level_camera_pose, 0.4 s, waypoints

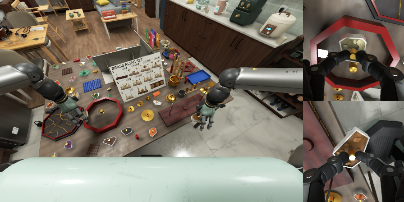R 304 583 277, 1 100 -3, 16 -3 -99, 8, tips 0 -16 144, 23 77 145, 0 10 147, -23 77 145. L -449 566 293, 2 100 -1, -56 3 83, 8, tips 0 13 145, 23 -81 144, 0 -13 146, -23 -81 144. Base. Head 0 56. Camera 725, 0 83 56, 100 0 0
R576646319501600497516497401008t500500500i500500500m500500500r500500500 L388641323502600499444503583008t500500500i500500500m500500500r500500500 B500500500 E500500

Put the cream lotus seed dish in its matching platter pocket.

R576646319501600497516497401000t500510496m500484493 L352645325502600499425502566000t500489495i500499500m500519491r500499500 E501499
